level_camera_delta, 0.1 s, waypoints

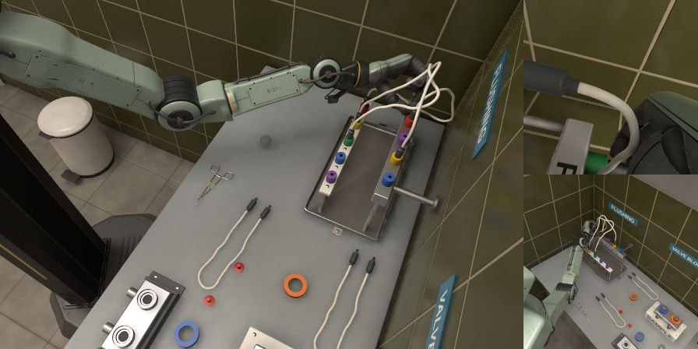R 395 701 679, 77 34 -54, 62 -22 75, 14, tips 24 32 130, 23 78 130, 8 53 90, -13 48 80. Base. Camera 1770, 0 83 55, 100 0 0

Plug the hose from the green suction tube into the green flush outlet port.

R497501502500500501501t500500499i500501500m500499501r500500501 B500500500
